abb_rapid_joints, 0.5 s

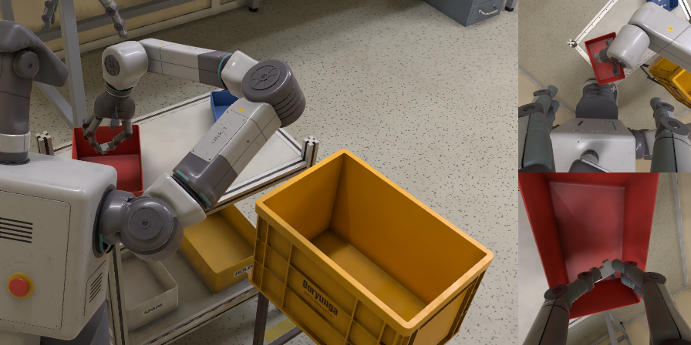R joints -30 146 60 107 -56 65 128, 546 -37 780, -7 22 -97, -34 91 23, 21, tips 0 -14 147, 12 17 149, -12 31 146. L joints 164 9 -87 66 -49 115 -22, 488 -40 1132, 0 0 -100, 0 -100 0, 126, tips 0 75 145, 12 -74 147, -12 -74 147. Torso joints 31. Camera -649 -521 1879, 73 7 -68, 17 -98 7
T_ROB_R: MoveAbsJ [-29.9,145.7,60.5,106.9,-56.4,65.1,128.2], vmax, fine, tool0;
T_ROB_R: g_MoveTo 20.8;
T_ROB_R: Set_thumb [0.0,-13.5,146.6];
T_ROB_R: Set_index [11.5,17.5,148.8];
T_ROB_R: Set_middle [-11.5,31.1,146.3];
T_ROB_L: MoveAbsJ [164.2,8.9,-87.4,65.7,-49.0,115.2,-22.5], vmax, fine, tool0;
T_ROB_L: g_MoveTo 126.1;
T_ROB_L: Set_thumb [0.0,75.2,145.4];
T_ROB_L: Set_index [11.5,-74.1,146.5];
T_ROB_L: Set_middle [-11.5,-74.1,146.5];
Set_torso [30.8];

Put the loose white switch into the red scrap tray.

T_ROB_R: MoveAbsJ [-40.0,146.0,62.1,108.1,-66.0,60.5,133.6], vmax, fine, tool0;
T_ROB_R: g_MoveTo 5.9;
T_ROB_R: Set_thumb [0.0,-8.0,144.7];
T_ROB_R: Set_index [11.5,10.3,146.8];
T_ROB_R: Set_middle [-11.5,31.3,146.1];
T_ROB_L: MoveAbsJ [164.5,8.8,-87.3,65.5,-49.0,115.4,-22.4], vmax, fine, tool0;
Set_torso [29.6];
